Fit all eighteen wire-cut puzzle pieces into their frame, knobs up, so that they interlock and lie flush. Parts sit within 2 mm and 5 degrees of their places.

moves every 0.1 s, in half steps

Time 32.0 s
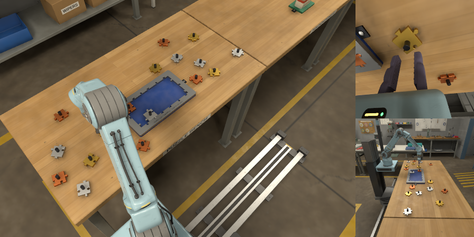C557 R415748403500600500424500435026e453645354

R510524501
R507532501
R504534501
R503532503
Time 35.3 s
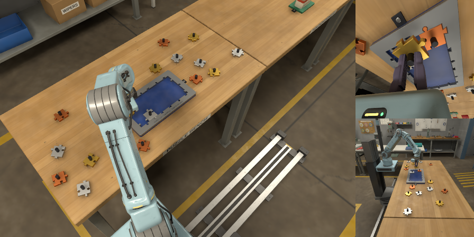C557 R449744423500600500459500591013e454647357

R526528514500526500500
R514526508500514500500
R503520503
hold
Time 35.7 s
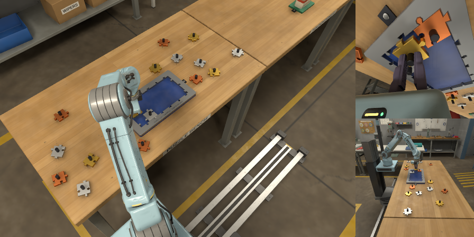C557 R452750425500600500471500596013e454651360

R500502500
hold
hold
hold
R500502500
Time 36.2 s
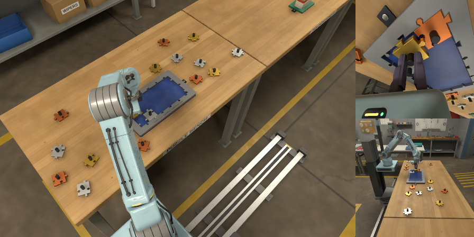C557 R452750425500600500471500596013e454651361

R500506500500498500500
R501508499
R501508499
R500510500
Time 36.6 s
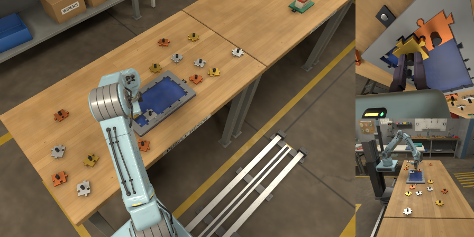C557 R452752425500600500470500595013e454652361

R499510499
R499510499
R501510499
R500510500
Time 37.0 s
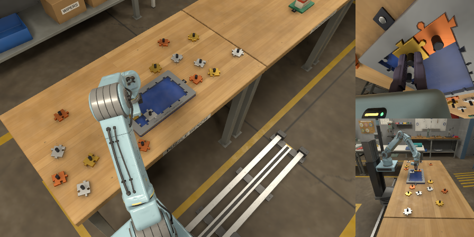C557 R452754425500600500470500595013e454653362

R500508500
hold
R501502499
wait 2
R500498500
R500498500500500500500
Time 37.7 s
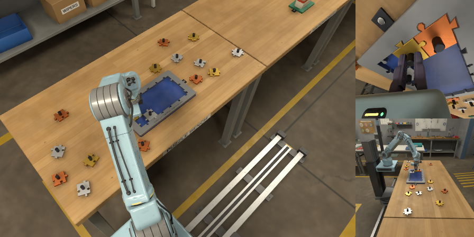C557 R452755425500600500470500595013e454653363

hold
hold
R500500500500500500513
hold
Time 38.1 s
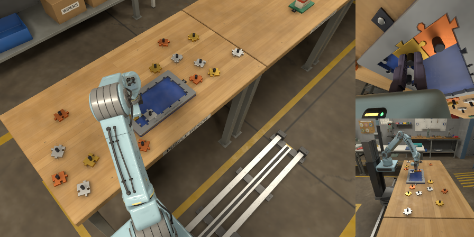C557 R452755425499600501470499595014e454653363

hold
hold
R500496500
R500484503499500499500
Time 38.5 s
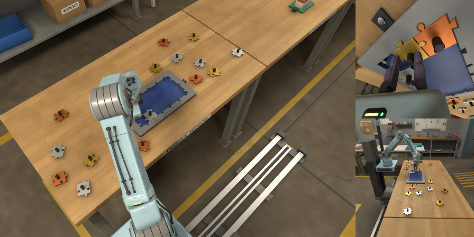C557 R452755425499600500470499595026e454653363

R496466496499498499500
R484450479500494500500
R476446459500488500500
R467462440500482500500
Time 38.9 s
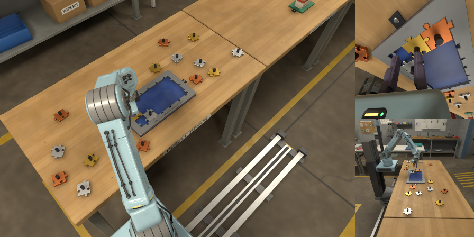C557 R449745420500600500466500594026e453647356

R460482430500476500500
R457492424500472500500
R458498423500472500500
R458500423499472499500
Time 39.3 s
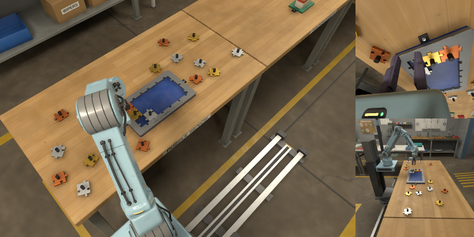C557 R440743404500600501448499585026e452639344

R458500425499472499500
R457498424500472500500
R460498424499472501500
R458500423499472501500
